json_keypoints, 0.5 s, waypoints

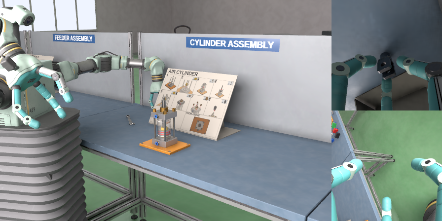R 445 -479 308, 66 -11 -75, -74 13 -66, 86, tips 0 -51 147, 45 25 147, -45 25 147. L 435 644 40, 10 -7 -99, 60 80 0, 38, tips 0 27 147, 23 -14 147, -23 -13 146. Base. Camera 860 -1203 504, -20 95 -24, 98 21 -2
{"right": {"points": [366.3, -465.6, 397.5, 484.0, -486.0, 343.2, 405.8, -472.5, 272.5], "thumb": [0.0, -50.8, 146.5], "index": [44.7, 25.2, 147.0], "middle": [-44.6, 25.3, 146.9]}, "left": {"points": [422.4, 652.5, 159.4, 451.8, 667.1, 40.4, 417.5, 621.0, 40.2], "thumb": [0.0, 26.6, 146.8], "index": [23.1, -13.9, 146.6], "middle": [-23.2, -13.4, 146.3]}, "base": [0.0, 0.0, 0.000]}

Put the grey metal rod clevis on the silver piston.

{"right": {"points": [366.6, -465.8, 397.4, 484.3, -486.1, 342.9, 405.9, -472.6, 272.3], "thumb": [0.0, -51.3, 146.7], "index": [44.5, 25.0, 147.0], "middle": [-45.2, 25.3, 147.0]}, "left": {"points": [422.3, 651.9, 135.6, 452.0, 666.7, 16.7, 417.5, 620.4, 16.4], "thumb": [0.0, 27.4, 146.5], "index": [23.1, -13.9, 146.7], "middle": [-23.1, -13.4, 146.3]}, "base": [0.0, -0.1, 0.000]}
